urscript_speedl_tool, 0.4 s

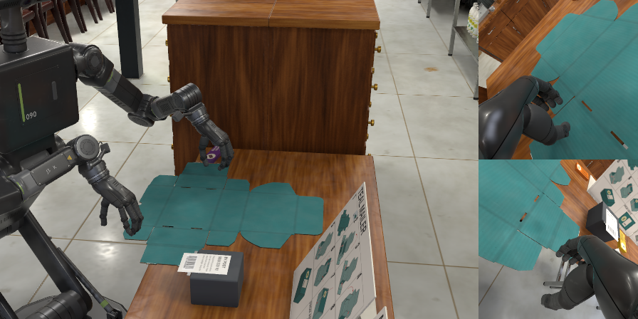R -318 868 1431, -11 99 -7, 97 10 -24, 71, tips 15 4 125, 21 90 126, 4 90 126, -12 90 122, -27 89 109. L -86 861 1778, -7 100 -3, -93 -6 37, 35, tips 16 -25 124, 21 -73 125, 4 -76 125, -13 -75 122, -28 -76 109. Base. Camera 929, 0 43 90, 100 0 0

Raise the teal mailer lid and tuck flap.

speedl(in_tool([0.087, 0.013, -0.009, -0.16, -0.08, -0.71]), a=5) # right
rq_move(47) # right
set_thumb([0.000, -0.009, 0.000]) # right
set_index([0.000, 0.004, 0.000]) # right
set_middle([0.000, 0.007, 0.000]) # right
set_ring([0.000, 0.007, 0.000]) # right
set_little([0.000, 0.006, -0.003]) # right
speedl(in_tool([-0.050, -0.147, -0.023, 0.20, 0.45, -0.23]), a=5) # left
rq_move(184) # left
set_thumb([0.000, -0.026, -0.005]) # left
set_index([0.000, 0.015, -0.003]) # left
set_middle([0.000, 0.007, -0.003]) # left
set_ring([0.000, 0.017, 0.000]) # left
set_little([0.000, 0.013, 0.000]) # left
set_base([0.000, 0.000, 0.000])
